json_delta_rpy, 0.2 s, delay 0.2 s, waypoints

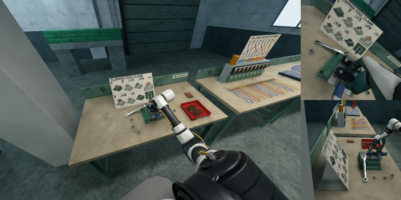R 520 -397 993, -1 4 -100, 97 -22 -1, 23, tips 16 27 124, 23 65 125, 7 65 125, -10 43 55, -22 41 51. Base. Camera 63 -51 1568, 65 -41 -65, -53 -85 0

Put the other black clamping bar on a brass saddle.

{"arm": {"position": {"x": 0.0, "y": 0.0, "z": -16.0}, "grip": 0.09, "thumb": {"thumb_x": 1.8, "thumb_y": 21.8, "thumb_z": -7.0}, "index": {"index_x": -1.6, "index_y": -11.7, "index_z": -3.9}, "middle": {"middle_x": -0.5, "middle_y": -8.8, "middle_z": -3.3}, "ring": {"ring_x": -0.1, "ring_y": 0.3, "ring_z": -0.2}, "little": {"little_x": 0.7, "little_y": -0.8, "little_z": 0.6}}, "base": {"forward": 0.0, "left": 0.7, "turn_left": 0.0}}
